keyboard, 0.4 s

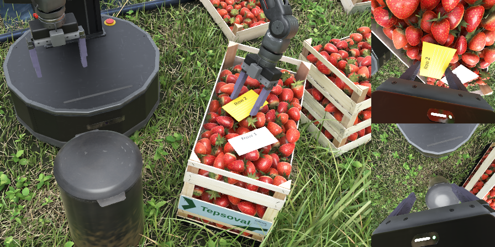R -297 840 974, 0 100 0, 92 0 39, 110. L 221 1016 1032, -32 91 -25, 63 1 -78, 75. Camera 1430, 3 73 68, 100 -4 0

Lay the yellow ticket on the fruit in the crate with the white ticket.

L> f9 x2
